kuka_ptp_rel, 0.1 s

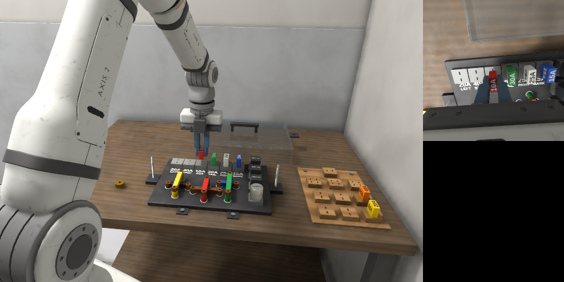R joints -7 29 106 0 45 -15, 572 61 61, 0 0 -100, 36 -93 0, 13. Torso joints 469. Base. Camera -94 -317 458, 80 42 -43, 47 -88 1

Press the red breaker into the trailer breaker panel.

PTP_REL {A1 0.01, A2 0.19, A3 0.08, A4 0.00, A5 -0.28, A6 -0.01}
GRIP(0.0)
